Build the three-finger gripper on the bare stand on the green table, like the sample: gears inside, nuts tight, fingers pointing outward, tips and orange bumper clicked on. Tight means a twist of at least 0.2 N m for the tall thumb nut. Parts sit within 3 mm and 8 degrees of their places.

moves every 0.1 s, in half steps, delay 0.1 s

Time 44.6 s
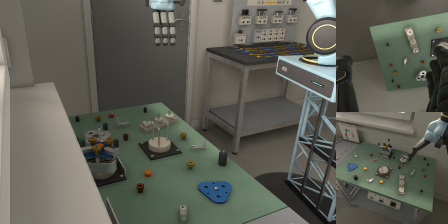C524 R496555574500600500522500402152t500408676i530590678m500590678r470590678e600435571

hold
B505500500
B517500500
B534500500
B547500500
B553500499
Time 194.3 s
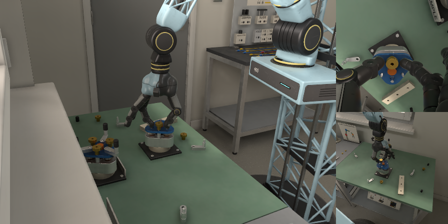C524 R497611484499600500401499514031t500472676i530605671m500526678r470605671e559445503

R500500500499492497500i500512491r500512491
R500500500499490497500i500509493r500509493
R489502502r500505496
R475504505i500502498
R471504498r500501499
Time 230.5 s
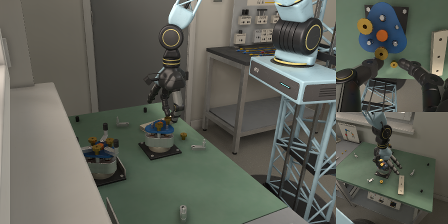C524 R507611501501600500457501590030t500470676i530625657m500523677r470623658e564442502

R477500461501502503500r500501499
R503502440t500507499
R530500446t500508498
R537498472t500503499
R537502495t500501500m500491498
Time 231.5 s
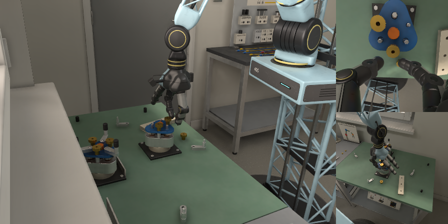C524 R509611500500600500457500590027t500471676i530625657m500521677r470625657e567441500

R470500488m500505501
R467500474
R477500459t500502500
R505500441t500507499
R530500446t500508499
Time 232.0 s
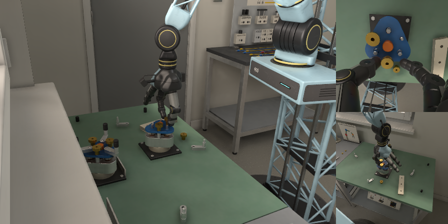C524 R504612495501600500457501590035t500468676i530625657m500526678r470625657e564443499

R536498471t500503499
R537502495t500501500
R537502505t500499500m500484497
R518500531m500483497
R485500571m500485497
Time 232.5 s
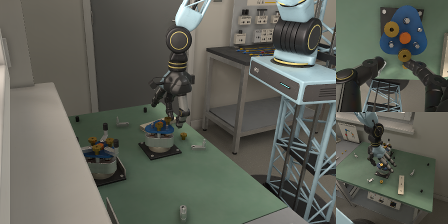C524 R512611492500600500457500590034t500472676i530625657m500529678r470625657e569442496

R464500570m500497500
R463500528m500503501
R470500488m500505501
R469500475
R477500461
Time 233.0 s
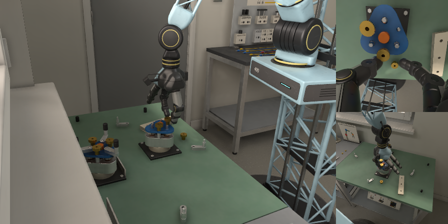C524 R506611500501600500456501590034t500467676i530625657m500525678r470625657e564443501

R503500440t500507499
R532500444t500507499
R536498471t500503499
R537502495t500501500
R537502505t500499500m500484498
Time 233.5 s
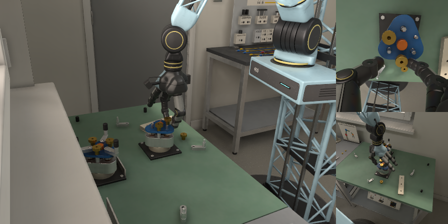C524 R508611491500600500457500590044t500472676i530625657m500539680r470625657e567443496

R518500531t500499500m500483497
R485500571m500485497
R463500571m500498499
R463500528m500503501
R470500488m500505501
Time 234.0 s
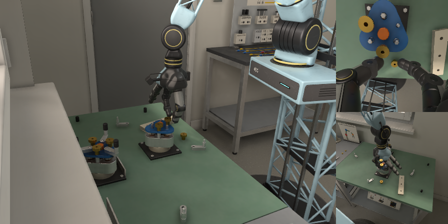C524 R507611502500600499457501590028t500471676i530625657m500522677r470625657e565442502

R469500475
R477500461
R503500440t500507499
R530500443t500508499
R536498471t500503500
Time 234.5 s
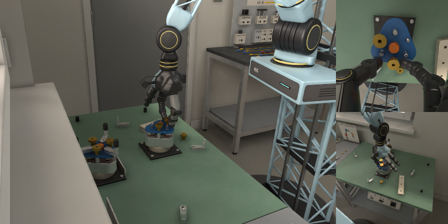C524 R505612492500600500457500590038t500470676i530625657m500531679r470625657e565444498

R537500495m500490499
R537502505t500499500m500484497
R518500531m500483497
R485500571m500485497
R463500571m500497500
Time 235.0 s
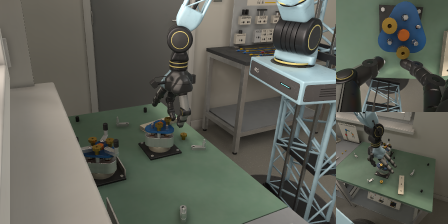C524 R512611495500600500457500590030t500472676i530625657m500524677r470624657e569441498

R462500530m500503501
R470500488m500505501
R469500475
R478500460
R505500441t500507499
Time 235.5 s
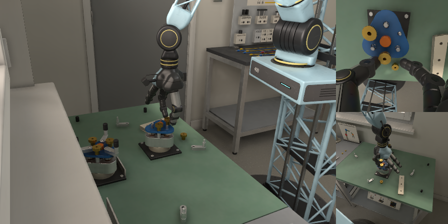C524 R504611498501600500456501590038t500464677i530625657m500526678r470625657e564443501

R530500446t500508498
R536498471t500503499
R537500495m500491498
R538502503t500499500m500485497
R528502504m500483497
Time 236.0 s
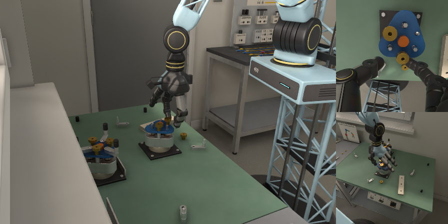C524 R510611491500600500457500590041t500472675i530625657m500537680r470625657e568442496

Rm500486497
Rm500498500
Rm500503501
R502498501m500505501
R490498527
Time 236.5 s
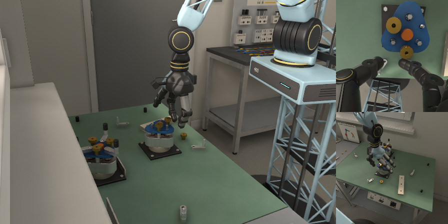C524 R513612491500600500457500590029t500471675i530625657m500524678r470624657e569441497

R471500570
R460502569
R463500528
R468500487
R467498474
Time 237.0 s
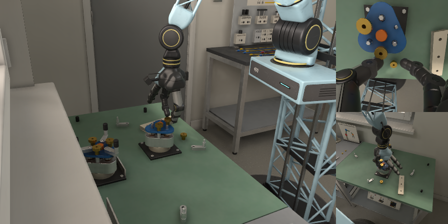C524 R507612501501600500457501590033t500470676i530625657m500527678r470625657e564442502

R478500460t500503500
R506500439t500508499
R532500444t500508499
R536498471t500503499
R537500495t500501500m500490499
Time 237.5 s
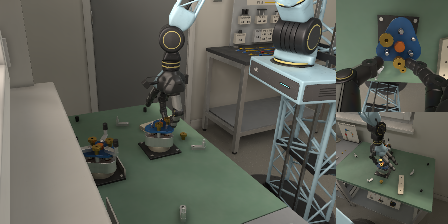C524 R507611491500600500457500590043t500472676i530625657m500538680r470624657e566443496

R537502505t500499500m500484498
R517502533m500482497
R485500571m500485497
R463500571m500498499
R463500528m500504501
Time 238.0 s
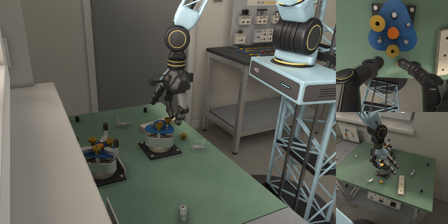C524 R509611500500600500457500590026t500472676i530625657m500521677r470625657e567441500

R468500487
R467498474
R478500460m500502500
R505500441t500507499
R530500446t500508499
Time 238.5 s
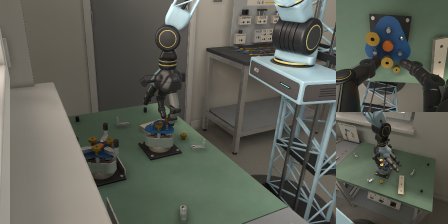C524 R504612495501600500457500590035t500468676i530625657m500526678r470624657e564443500

R536498471t500503499
R537502495t500501500m500490499
R537502505t500499500m500484498
R517500533m500483497
R485500571m500485496
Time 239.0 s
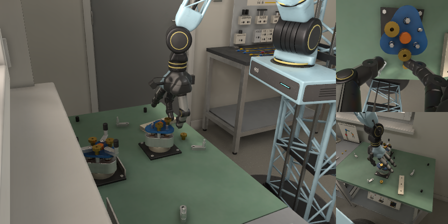C524 R512611492500600500457500590034t500472676i530625657m500530679r470624657e569442497

R464500570m500497499
R463500528m500503501
R470500488m500505501
R469500475m500504501
R477500461
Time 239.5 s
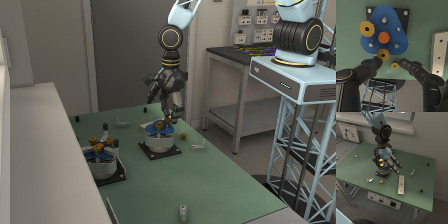C524 R506611500501600500456501590035t500467677i530625657m500525678r470624657e564442502

R505500441t500507498
R532500444t500508498
R536498471t500503500
R537500495t500500501m500490498
R536502507t500499500m500484497
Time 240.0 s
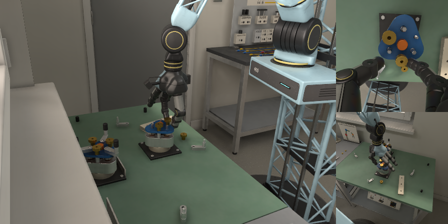C524 R509611491500600500457500590044t500472676i530625657m500539680r470624657e567443496

R517502533t500499500m500482497
R485500571m500485497
R464500570m500498500
R463500528m500504501
R468500487
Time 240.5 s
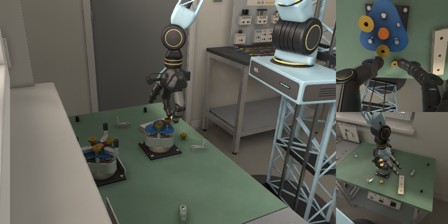C524 R507611502500600499457501590028t500471676i530625657m500522677r470624657e565441502

R469500475
R477500461
R505500441t500507499
R530498443t500508499
R536498471t500503499
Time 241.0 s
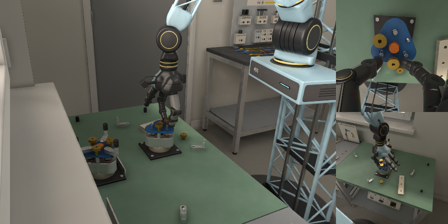C524 R505612492500600500457500590038t500470676i530625657m500531679r470624657e565444498

R537502495m500490498
R539502506t500499500m500483497
R517500533m500482496
R485500571m500485496
R463500571m500497499
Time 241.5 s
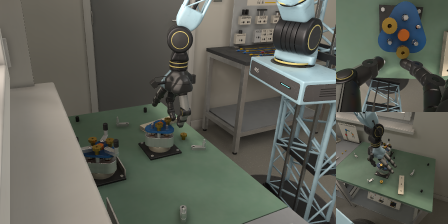C524 R512611495500600500457500590029t500472676i530625657m500524677r470624657e568441498

R463500528m500503501
R470500488m500505502
R469500475
R477498459
R501498439t500506499
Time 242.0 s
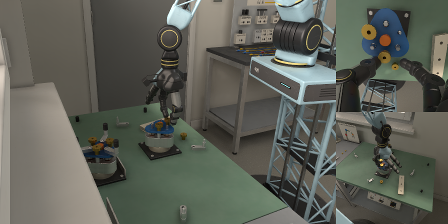C524 R505612499501600500456501590037t500465677i530625657m500526678r470624657e563443501

R527498444t500507498
R536498471t500503499
R537502495t500501500
R539502506t500499500m500484497
R518500531m500482496
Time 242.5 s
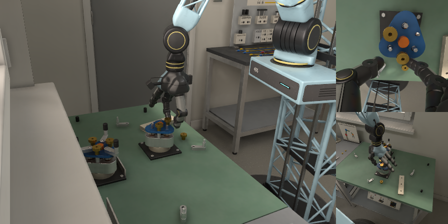C524 R510612491500600500457500590042t500472676i530625657m500537680r470624657e568442496

R485500571m500485496
R463500571m500497499
R462500530m500503501
R470500488m500505501
R469500475t500501500m500504501
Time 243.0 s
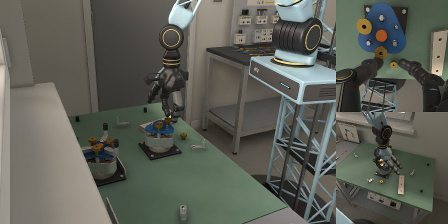C524 R507612502501600500457501590029t500471676i530625657m500524677r470624657e564442503

R476498456
R495498430
R522500440t500505499
R535498472
R537500495t500501500m500490499
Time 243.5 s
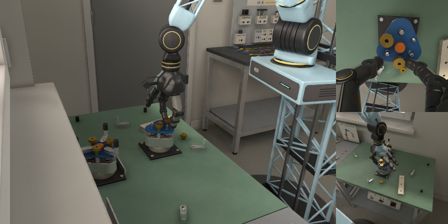C524 R507611491500600500457500590044t500471676i530625657m500538680r470624657e566443496

R539502506m500484497
R530500505m500482497
Rm500484496
R503500502m500497499
Rm500503501
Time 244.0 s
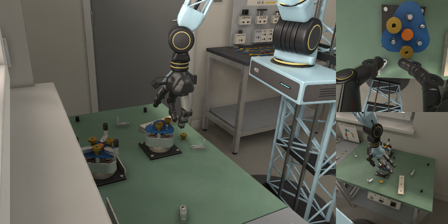C524 R513611491500600500457500590027t500471676i530625657m500521677r470624657e569441497

Rm500505502
R500500500m500504501
R496500509
R481500547
R465500575
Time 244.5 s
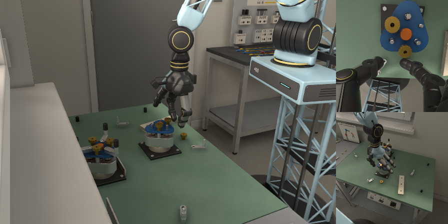C524 R513611493500600500457500590032t500471676i530625657m500526678r470624657e569441498

R459500552
R465500506
R469500478
R470498466
R487498446
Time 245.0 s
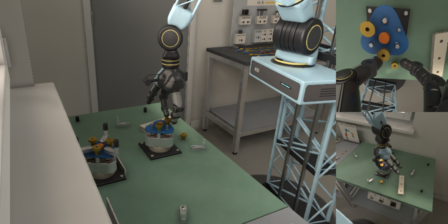C524 R506612500501600500456501590036t500467677i530625657m500527678r470624657e564443502

R514500435t500506498
R534500455t500504499
R536500485
R537502502m500486498
R531500515m500482497
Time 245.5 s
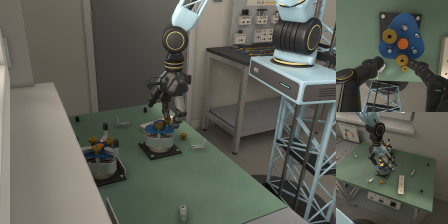C524 R509612491500600500457500590044t500472676i530625657m500539680r470624657e567443496

R502500552t500499500m500482496
R473500578m500490498
R461500553m500501500
R465500506m500505501
R471500479m500505501
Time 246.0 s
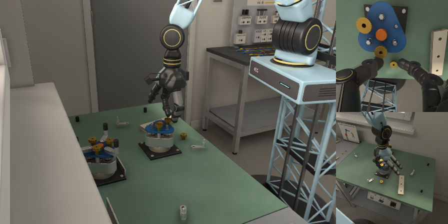C524 R507612502501600499457501590029t500471676i530625657m500522677r470624657e565442503

R468498472t500501500
R480490465502502504500t500503500
R498486466504502505500t500508499
R511482479t500508499
R507484493502502501500t500503499
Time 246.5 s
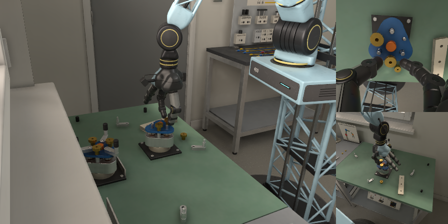C524 R505610495499600501457498590032t500471676i530625657m500526678r470624657e566443498

Rt500500499
Rt500499500
R500500500
hold
R500498500500490500500t500501500m500499500
R500494500500458500500t500505500m500496500
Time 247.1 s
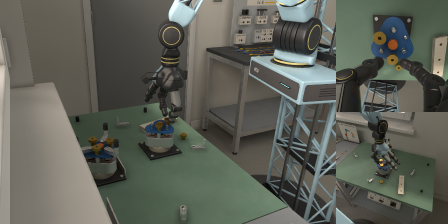C524 R505608494499600502457498590031t500471676i530625657m500526678r470624657e568442497

R501492503500424500500
R502494501500406500500t500505500m500496500
R502498501500412500500t500501500m500498500
R500504500500448500500t500505498i500496503m500492497r500497503
R500508500500482500500t500501500i500501500m500498500r500501500
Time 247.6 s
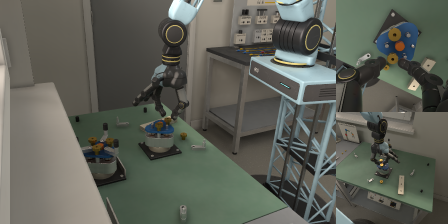C524 R505607494498600502413497549022t500476676i530625657m500522678r470624657e567440505

Rt500504499i500499501m500495499r500498501
Rt500499501i500502498m500503502r500501499
Rt500502499i500500501m500497499r500500499
Rt500499501i500501499m500503501r500505496
Rt500500501m500500501r500504496
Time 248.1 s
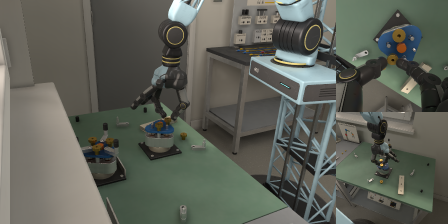C524 R505608494498600501409497542015t500479675i530624657m500517677r470621661e566440506

Rt500503501m500498501r500504496
Rt500504500
Rt500505500m500495500
Rt500505500m500495500
Rt500505500m500500499
Rt500505500m500501499
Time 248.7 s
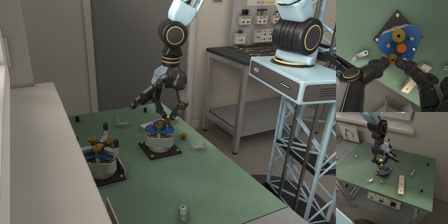C524 R505608495498600501409497542008t500484676i530624657m500516679r470620661e566440506

Rt500505500
R500500500t500505500
Rt500505498i500499501m500492497r500504496
Rt500514492i500495505m500475489r500501499
Rt500523487i500493506m500462479r500497502
Rt500524486i500493506m500460477r500494504
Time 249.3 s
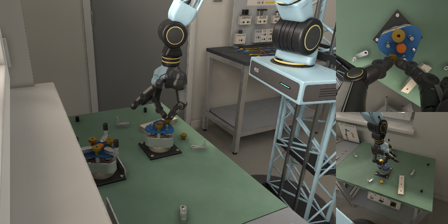C524 R505608494498600501409497542003t500490675i530622659m500516677r470618662e566440506

Ri500492506r500494504
Ri500492506r500497502
Ri500492506
Ri500492505r500502499
R500502500498500499500i500492505
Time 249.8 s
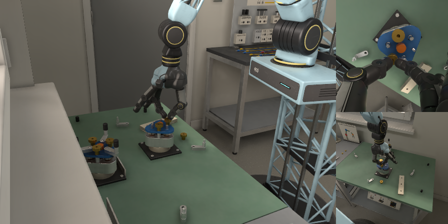C524 R505608495498600501409497542002t500490675i530611668m500515678r470606672e566440506

R500506500498504499500
R500510500500510500500i500494504r500501499
R501514498500518500500
R501516498500526500500
R501516498500536500500i500500499r500497501
